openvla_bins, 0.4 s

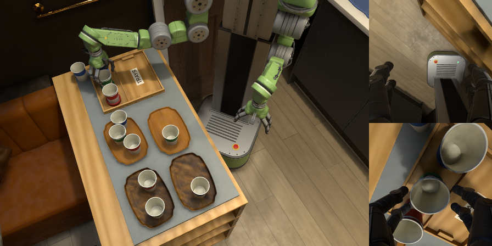R -407 -245 1508, 0 52 86, 52 -73 44, 77, tips 18 -46 147, 18 47 147, -18 47 147, -18 -47 147. L 304 -2 1342, 2 52 85, -91 -35 24, 126, tips 18 74 147, 18 -74 147, -18 -74 147, -18 74 147. Base. Camera 2048, -2 -52 -85

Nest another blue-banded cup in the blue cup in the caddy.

125 123 121 128 128 128 157 128 128 128 128 128 128 128 128 128 128 128 128 128 128 128 128 128 128 255 128 128 128 128 128 128 128 128 128 128 128 128 128 128 128
